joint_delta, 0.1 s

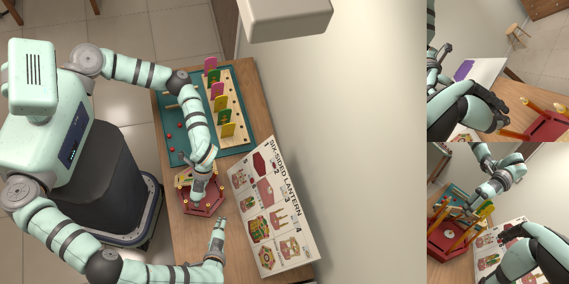R joints 101 47 -127 58 -142 -73 -87, 584 -162 200, -3 32 -95, 7 94 32, 81, tips 13 -10 103, 18 89 104, 3 90 105. L joints 71 27 -55 84 103 -76 -3, 491 -56 176, 2 0 -100, -7 100 0, 1, tips 13 -32 104, 20 -44 106, 5 -46 106. Torso joints 268. Base. Camera 601 -368 1439, -7 38 -92, 97 23 2

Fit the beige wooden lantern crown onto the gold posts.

R501500500501500501500500i500500500 L503524502548504488500529t500516500i500484500m500483500 B500500500
